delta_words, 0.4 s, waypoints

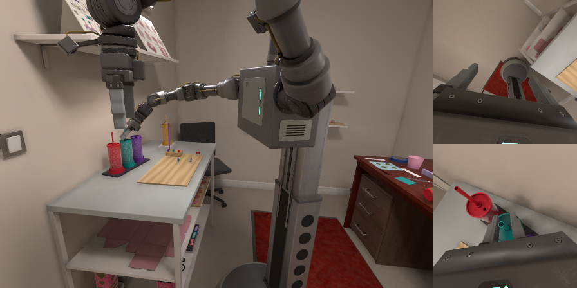R -546 335 1238, -58 74 -33, -49 0 87, 24. L -190 80 456, 0 100 0, -22 0 98, 110. Base. Camera 1380, 1 28 96, 100 -2 0

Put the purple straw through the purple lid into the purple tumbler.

R right 11 up 95 away 9 cw 3 L right 0 B500500500
